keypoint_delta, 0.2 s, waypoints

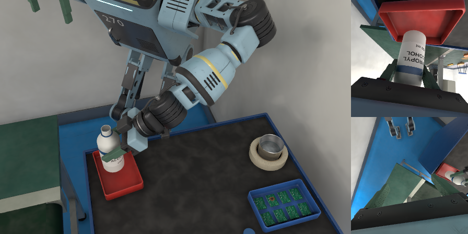R -337 472 820, 0 100 0, 87 0 -50, 110. L -179 706 539, -78 62 -8, 9 -1 -100, 59. Camera 1699, 0 74 68, 100 0 0

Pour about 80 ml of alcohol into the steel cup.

R500500500 L500500500500501514502501488
